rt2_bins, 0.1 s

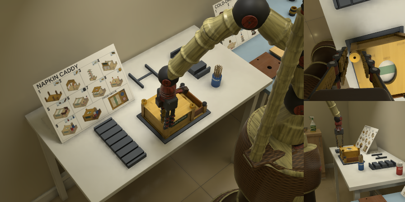R 325 402 124, 1 1 -100, 100 9 1, 32. Base. Camera -621 863 1447, 61 -25 -75, -38 -92 0

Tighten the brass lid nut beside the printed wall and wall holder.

0 128 128 127 128 129 169 193 128 128 128
